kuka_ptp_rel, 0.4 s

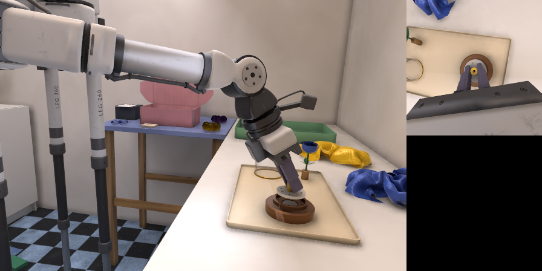R joints 50 90 -98 106 -100 53 14, 807 102 66, 36 35 -86, 70 -71 0, 14. Torso joints 635. Camera 954 -413 263, -56 80 -21, 82 58 3

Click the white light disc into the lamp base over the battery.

PTP_REL {A1 -0.16, A2 -1.26, A3 -1.50, A4 -0.44, A5 -1.68, A6 -1.11, A7 0.15}
GRIP(0.0)
